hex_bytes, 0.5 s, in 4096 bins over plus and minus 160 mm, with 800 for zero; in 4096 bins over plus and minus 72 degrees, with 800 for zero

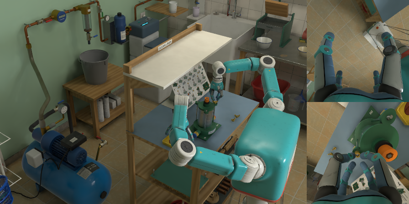R 395 1250 1958, -1 100 1, -72 -1 69, 20, tips 0 -16 123, 16 0 123, 0 17 123, -16 0 123. L 134 1173 1462, 0 100 0, 47 0 88, 126, tips 0 73 123, 73 0 123, 0 -73 123, -73 0 123. Base. Camera 1486, 0 55 84, 100 0 0

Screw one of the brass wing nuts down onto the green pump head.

7FF8038BC8058047D8D86800800800800800800800800800800800800800800800800800800000800800800800800800800800800800800800800800800
